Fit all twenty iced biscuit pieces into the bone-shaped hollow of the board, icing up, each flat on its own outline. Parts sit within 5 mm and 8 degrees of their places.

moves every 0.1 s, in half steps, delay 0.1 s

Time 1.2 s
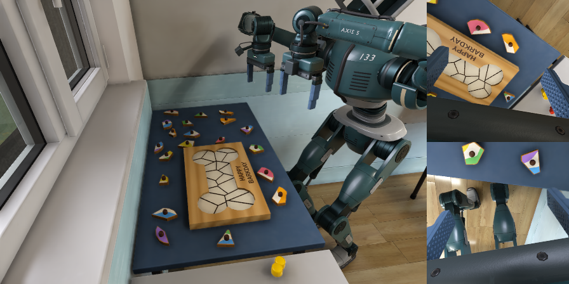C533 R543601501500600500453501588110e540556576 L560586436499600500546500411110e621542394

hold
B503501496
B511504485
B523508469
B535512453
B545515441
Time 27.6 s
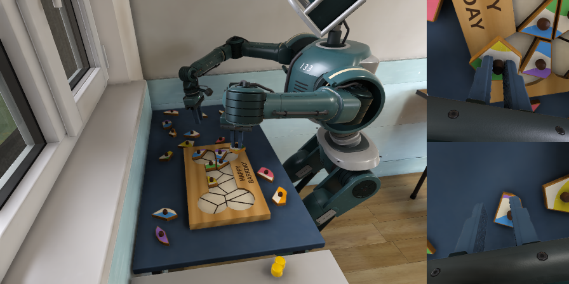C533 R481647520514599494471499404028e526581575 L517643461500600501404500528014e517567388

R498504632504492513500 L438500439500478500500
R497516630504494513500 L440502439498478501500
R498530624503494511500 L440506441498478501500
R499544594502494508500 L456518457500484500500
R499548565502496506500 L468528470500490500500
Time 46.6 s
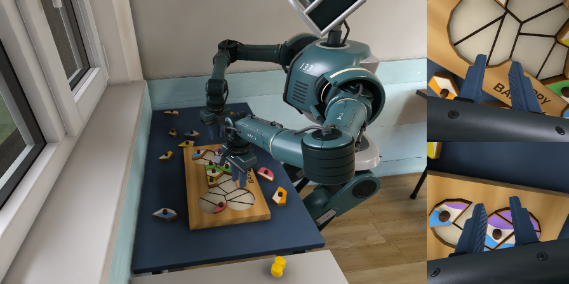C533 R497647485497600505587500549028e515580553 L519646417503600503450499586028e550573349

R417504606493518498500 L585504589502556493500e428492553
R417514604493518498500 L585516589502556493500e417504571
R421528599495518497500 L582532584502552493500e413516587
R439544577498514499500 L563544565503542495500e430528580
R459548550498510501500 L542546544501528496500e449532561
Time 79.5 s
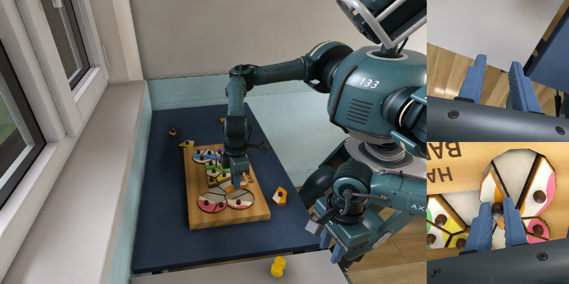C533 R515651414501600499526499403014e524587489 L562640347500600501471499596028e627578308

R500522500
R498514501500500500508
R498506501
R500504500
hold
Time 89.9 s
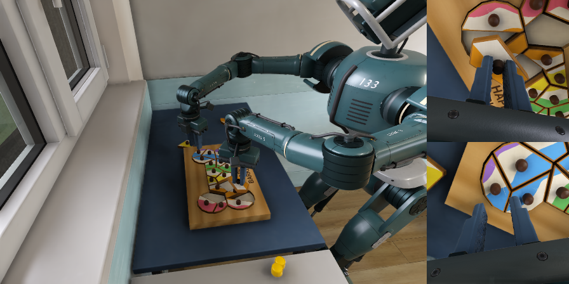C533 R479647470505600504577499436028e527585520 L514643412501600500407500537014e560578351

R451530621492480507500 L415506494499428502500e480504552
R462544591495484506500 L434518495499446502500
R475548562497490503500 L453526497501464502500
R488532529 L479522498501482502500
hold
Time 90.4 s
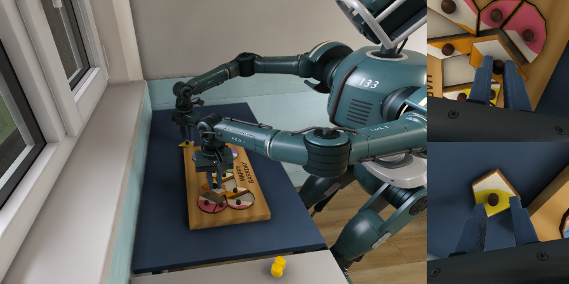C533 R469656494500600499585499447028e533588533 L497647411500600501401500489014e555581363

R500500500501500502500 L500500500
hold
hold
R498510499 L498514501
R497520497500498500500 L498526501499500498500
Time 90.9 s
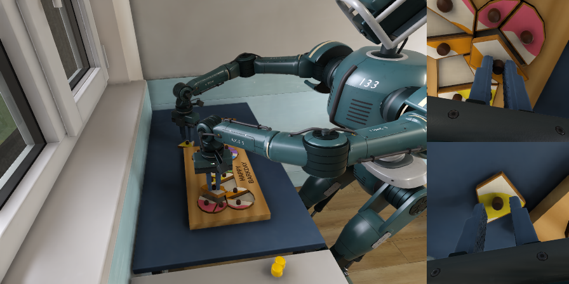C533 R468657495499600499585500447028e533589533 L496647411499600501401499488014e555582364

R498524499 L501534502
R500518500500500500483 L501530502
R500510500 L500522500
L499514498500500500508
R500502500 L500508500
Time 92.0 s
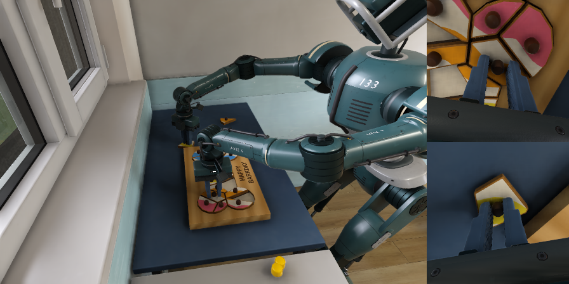C533 R468660495500600499585500447014e533590532 L496654412500600500401500488022e555586365

R521440465499532498500e499468502 L534468467500500500540e516470449
R537456437499560498500 L558482443500500500540
R549468414500582500500 L579492422500500500538
R557484399500592500500 L592496410
R559494397499596498500 L593492407
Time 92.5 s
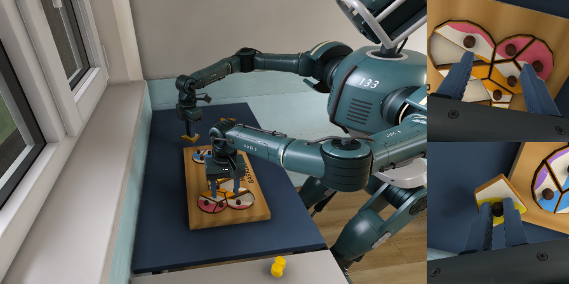C533 R475645483499600499559499419014e532584532 L507646401500600500401500488060e561580349

R559500399499598498500 L596480409e585480399
R559500399499598498500 L597468406e593476407
R557498399500596500500 L596462409500500500500e604478415
R559498397499598498500 L593460407
R561502398499598498500 L595462407
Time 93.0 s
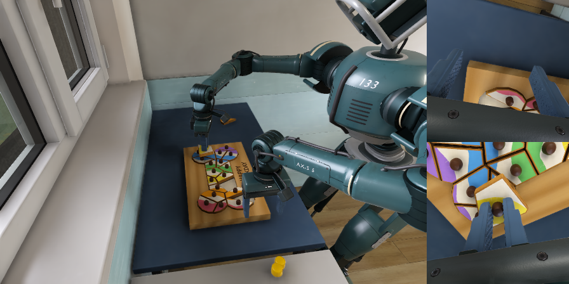C533 R490644456499600499478499403014e528584522 L532640377499600500401499488080e584575323

R558502401500596500500 L594462409
R557500399500596500500 L596462409
R555502404500592500500 L589462413
R543516427498572499500 L569472431
R528528454498548499500 L545482455
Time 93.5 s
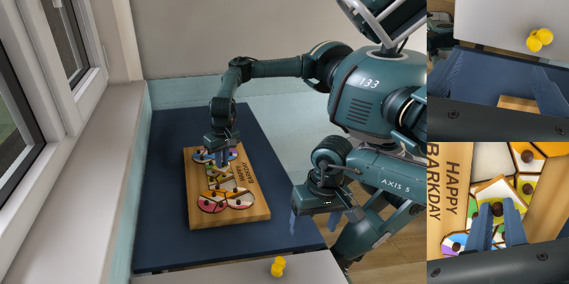C533 R506644430500600499412500452014e524585504 L556630354498600500401498488080e618575309

R513522479500524500500 L522490477
hold
R499500498
hold
hold
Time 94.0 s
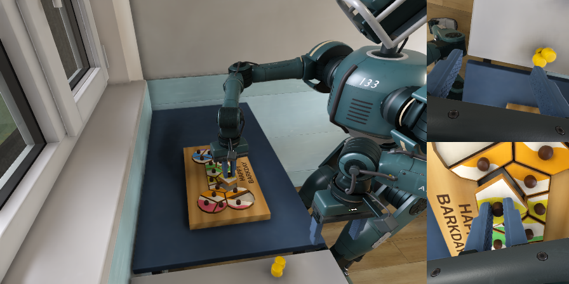C533 R510648424500600499404500473014e524588498 L562628347499600500401499488080e627577308

hold
R500514500
R500526500499502498500
R500532500
R500530500
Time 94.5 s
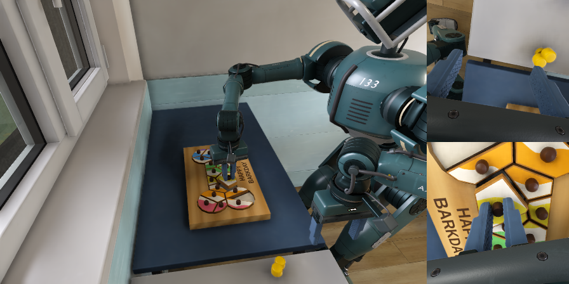C533 R510652424501600499404500473014e524589498 L562628347499600500401499488080e627576308

R500524500
R500514500500500500508
R500506500
hold
hold
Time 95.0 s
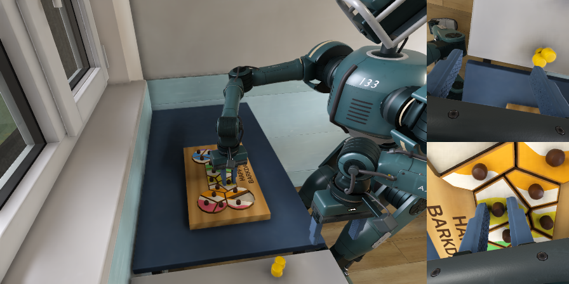C533 R510656424501600499404501473022e524592498 L562628347499600500401499488080e627576308

hold
R500478500e498484499
R499456504500500500506e497468509
R501452523e498470528
R502468548
R500482584500498500500
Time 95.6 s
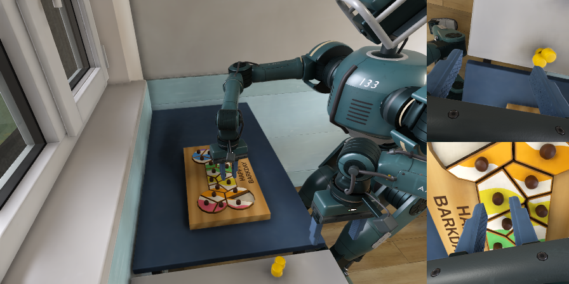C533 R510649427501600499404500473028e524587503 L562628347499600500401499488080e627577308

R503494614
R505500634
R505500634500498500500
R503500637
R503502637
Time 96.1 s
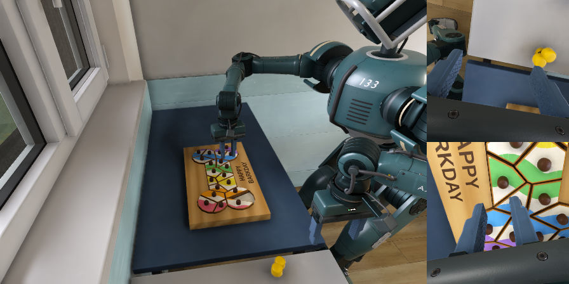C533 R510647454500600498404500472028e530586527 L562628347499600500401499488080e627577308

R503502635
R503500635502498499500
R505500634e585486589
R503500637e591484581
R503500635500498500500
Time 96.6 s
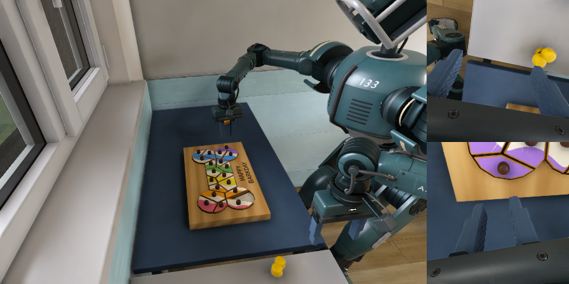C533 R511647489500600499404499471028e549584554 L562628347499600500401499488080e627577308

R503500635
R503500635
R505502634
R504516632500498500500
R504530624
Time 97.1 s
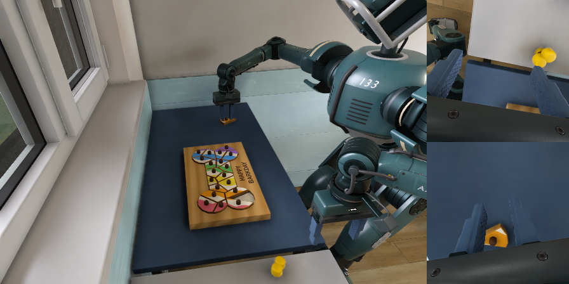C533 R512647524500600498405499470028e572582569 L562628347499600500401499488080e627577308

R502544598
R501546566
R501532531
hold
hold
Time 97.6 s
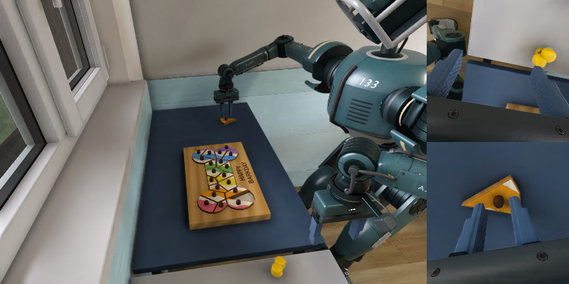C533 R512656546500600498405499469028e581581572 L562628347499600500401499488080e627577308

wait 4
R499500498
hold
hold
hold
R498510501
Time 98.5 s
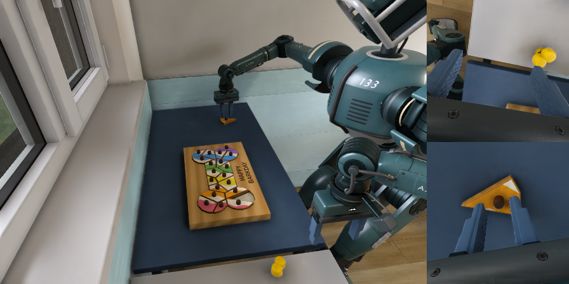C533 R512656546499600499405499469028e581581572 L562628347499600500401499488080e627577308

R496520501
R498524501
R500518500500500500483
R500512500
hold
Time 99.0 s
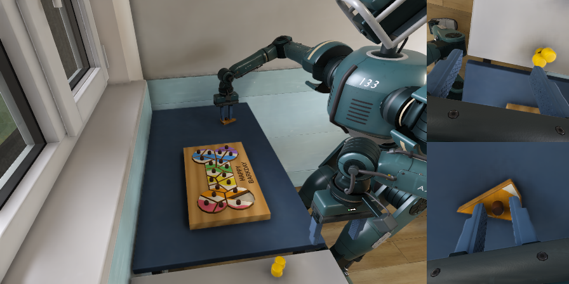C533 R512661546499600498405499469023e579582571 L562628347499600500401499488080e627577308

hold
hold
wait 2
R500466500
R501434496500498500500
R501426477500486500500
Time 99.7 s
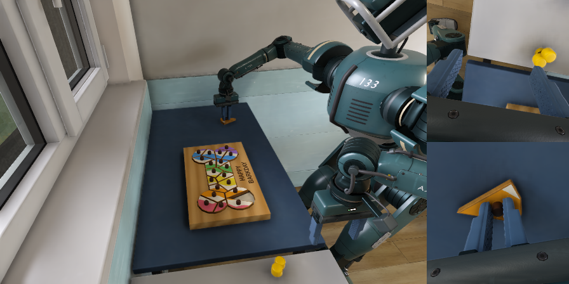C533 R512659546500600499405499469014e580581571 L562628348499600500401499488080e627577308

R504442451502470499500
R504456415502446499500
R507468385500428500500
R508484368500418500500
R509494364500416500500e426504470 Le501500502
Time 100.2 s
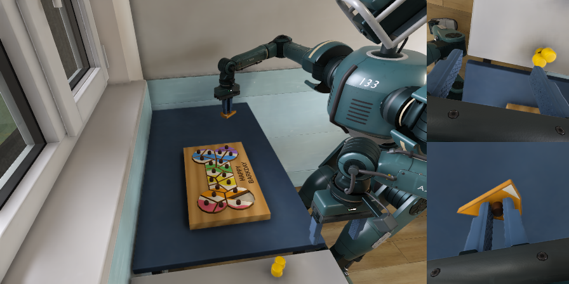C533 R513644526499600499426499433014e573582569 L562628347499600500401499488080e627577308

R509500364500414500500e415502461
R507500364500414500500e410502450
R510502366499414498500e406504438
R510500366499416498500
R509500364500416500500
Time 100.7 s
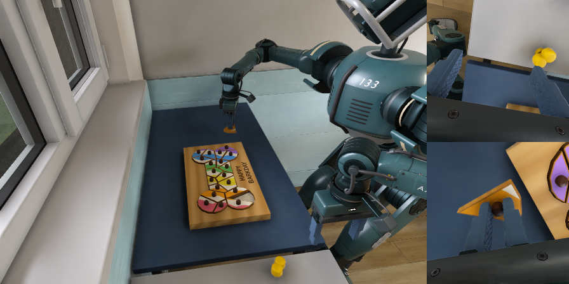C533 R515644494500600500487500401014e554582559 L562628347499600500401499488080e627577308

R509500362498414501500
R509500362498414501500
R510500361500414500500
R509500364500414500500e438500377
R509500364498414501500e451494377
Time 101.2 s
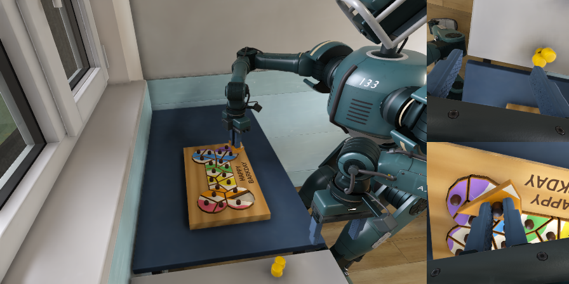C533 R518644459501600500560500420014e532584533 L562628348499600500401499488080e627577308

R509498364498414501500 Le504496499
R509498364500416500500
R509498364500416500500
R508506374498420501500
R506516400498436501500
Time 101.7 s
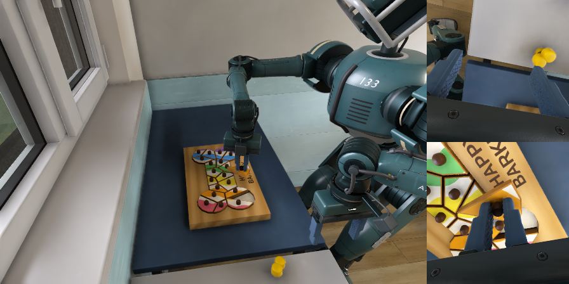C533 R521644424501600501599500484014e523583498 L562628347499600500401499488080e627576308

R503526434498458501500
R501522468498480501500
hold
hold
hold
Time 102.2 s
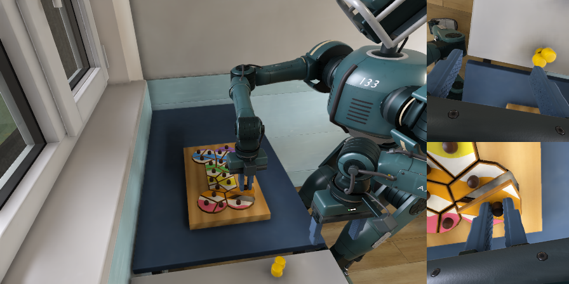C533 R522648408500600500598500518014e525586483 L562628347499600500401499488080e627576308

hold
hold
R501500502
hold
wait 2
R498516501501500498500
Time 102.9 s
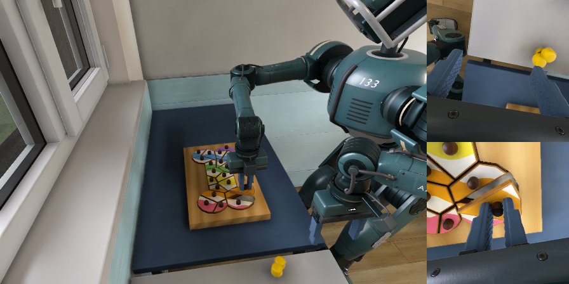C533 R522648408500600499598500518014e525586484 L562628347499600500401499488080e627576308

R498530501503500497500
R500536500
R500530500
R500522500
R500514500500500500508
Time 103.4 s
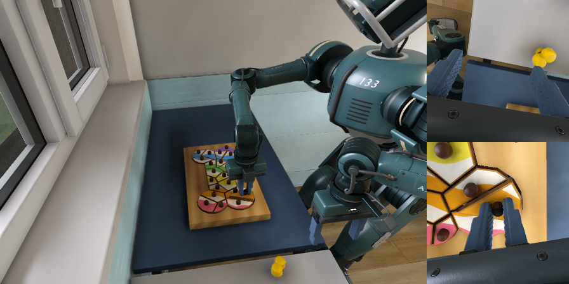C533 R522654409502600501598498518014e525589483 L562628347499600500401499488080e627576308

hold
R500504500
hold
R500502500
hold
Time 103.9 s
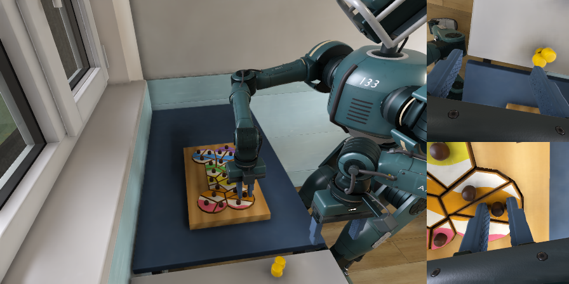C533 R522656408501600501598498518022e525590483 L562628347499600500401499488080e627576308

hold
R500480500
R501458502500498500540
R502452506500494500540
R503460516500488500540
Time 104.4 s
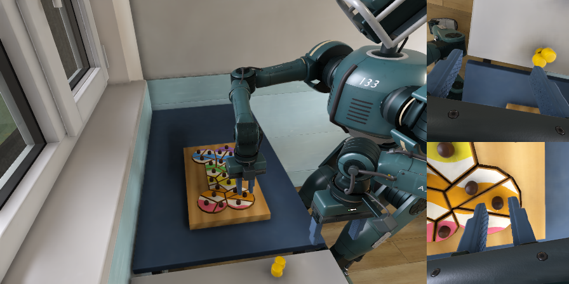C533 R522650409501600501598498520034e525587483 L562628347499600500401499488080e627576308

R504458526500480500540
R507444536498474501537
R510422541498470501500
R509404543500468500500
R509396543500468500500
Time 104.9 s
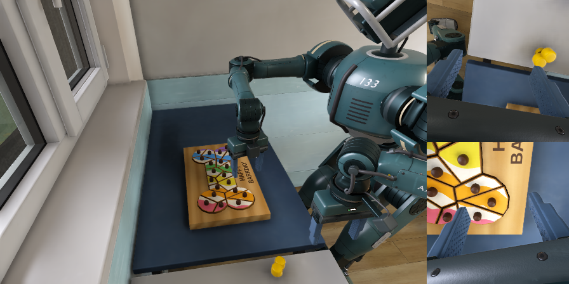C533 R524635417501600500592500539075e524581491 L562628348499600500401499488080e627576308

R508400541500470500500
R507422531500476500500
R506450519500484500500
R503476510500492500500
hold
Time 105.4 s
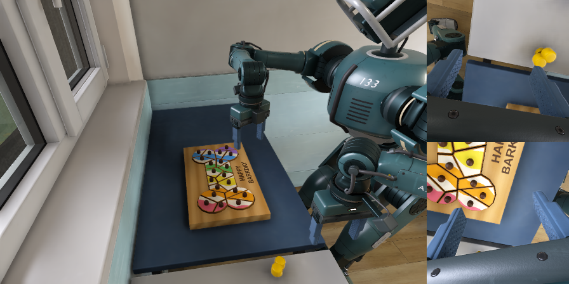C533 R525615425500600499582501557080e524570500 L562628347499600500401499488080e627576308

hold
hold
hold
R500500500
hold
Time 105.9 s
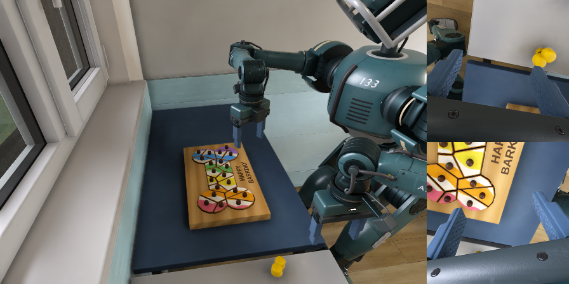C533 R525615425500600499582500558080e524570500 L562628347499600500401499488080e627576308

hold
hold
hold
hold
hold
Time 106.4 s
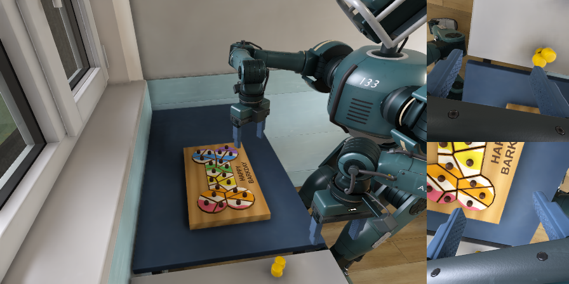C533 R525615425500600499582500557080e524570500 L562628347499600500401499488080e627576308

done
